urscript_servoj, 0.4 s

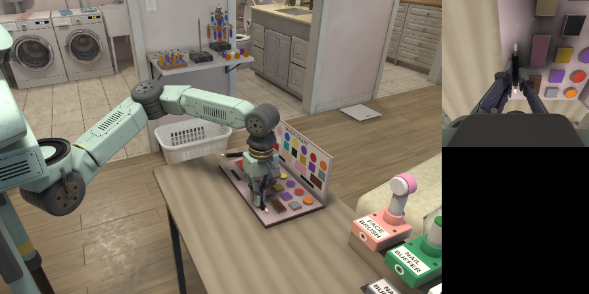R joints -24 108 88 95 72 90 32, 701 -223 882, 0 0 -100, 97 -22 0, 10. Torso joints 587. Base. Camera 202 -755 1492, 49 70 -52, 81 -59 -3
servoj([-0.4154, 1.8765, 1.5396, 1.6517, 1.2601, 1.5790, 0.5534])
rq_move(233)
set_torso([0.587])
set_base([0.000, 0.000, 0.0000])

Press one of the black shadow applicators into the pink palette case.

servoj([-0.4157, 1.8581, 1.5592, 1.6618, 1.2796, 1.5596, 0.5499])
rq_move(254)
